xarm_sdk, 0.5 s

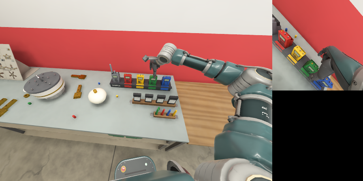R 623 -215 966, 1 0 -100, 100 1 1, 54, tips 15 -1 125, 15 92 126, 7 44 74, -10 40 66, -21 39 60. Base. Head -9 50. Camera 130 -17 1384, 63 -10 -77, -16 -99 0
arm.set_servo_cartesian([622.6, -214.5, 966.5, 179.6, 0.1, 90.4])
arm.set_gripper_position(479)
arm.move_thumb(15.0, -1.3, 125.1)
arm.move_index(15.2, 91.8, 125.8)
arm.move_middle(6.6, 44.0, 73.9)
arm.move_ring(-10.0, 40.2, 66.2)
arm.move_little(-21.3, 39.2, 59.7)
base.move(0.0, 0.0, 0.0)
head.move(-9.2, 50.1)

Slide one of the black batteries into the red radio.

arm.set_servo_cartesian([547.8, -136.2, 963.6, 179.8, 0.2, 132.3])
arm.set_gripper_position(343)
arm.move_thumb(15.1, 7.2, 124.4)
arm.move_index(15.3, 85.7, 125.2)
arm.move_middle(5.6, 43.9, 73.9)
arm.move_ring(-9.9, 40.2, 65.1)
arm.move_little(-20.3, 39.2, 59.6)
